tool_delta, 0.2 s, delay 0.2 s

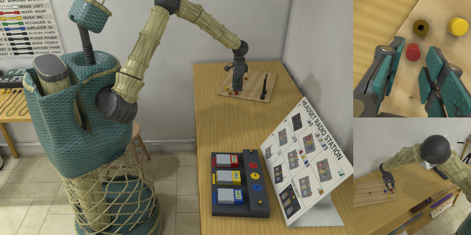R 310 841 1501, 0 100 -1, 4 1 100, 31. Base. Camera 901, -3 57 82, 100 5 0

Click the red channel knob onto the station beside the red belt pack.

R502501518500500501500 B500500500
